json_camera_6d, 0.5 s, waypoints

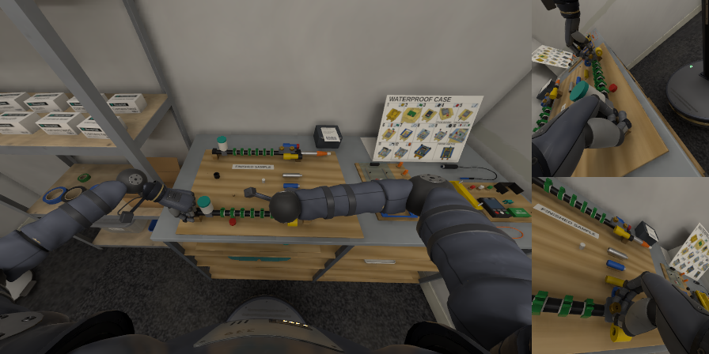R 72 114 618, 0 64 77, 40 -70 59, 10, tips 12 34 124, 24 61 125, 6 56 123, -10 43 56, -22 42 51. L -276 147 648, 2 63 77, -100 0 3, 0, tips 35 -65 102, 20 -42 64, 5 -40 64, -10 -37 59, -22 -37 55. Base. Head 2 50. Camera 631, 0 -64 -76
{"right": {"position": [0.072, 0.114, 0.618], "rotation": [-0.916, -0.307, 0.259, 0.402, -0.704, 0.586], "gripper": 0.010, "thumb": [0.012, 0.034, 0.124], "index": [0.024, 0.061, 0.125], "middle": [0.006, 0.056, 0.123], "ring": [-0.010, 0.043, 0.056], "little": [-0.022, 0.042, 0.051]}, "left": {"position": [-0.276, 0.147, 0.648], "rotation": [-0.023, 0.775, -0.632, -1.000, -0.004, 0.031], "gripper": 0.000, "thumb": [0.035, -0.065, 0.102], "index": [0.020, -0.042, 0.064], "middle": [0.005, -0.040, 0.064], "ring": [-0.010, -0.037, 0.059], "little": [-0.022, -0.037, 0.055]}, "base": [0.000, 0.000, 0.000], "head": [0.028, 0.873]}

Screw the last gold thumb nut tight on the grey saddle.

{"right": {"position": [0.069, 0.112, 0.622], "rotation": [-0.940, 0.260, -0.220, -0.340, -0.720, 0.605], "gripper": 0.019, "thumb": [0.012, 0.030, 0.123], "index": [0.024, 0.065, 0.125], "middle": [0.006, 0.061, 0.123], "ring": [-0.010, 0.043, 0.056], "little": [-0.021, 0.042, 0.051]}, "left": {"position": [-0.277, 0.154, 0.655], "rotation": [-0.025, 0.765, -0.644, -1.000, -0.017, 0.019], "gripper": 0.000, "thumb": [0.035, -0.066, 0.102], "index": [0.021, -0.042, 0.064], "middle": [0.006, -0.041, 0.067], "ring": [-0.010, -0.037, 0.059], "little": [-0.021, -0.038, 0.055]}, "base": [0.000, 0.000, 0.000], "head": [0.030, 0.873]}
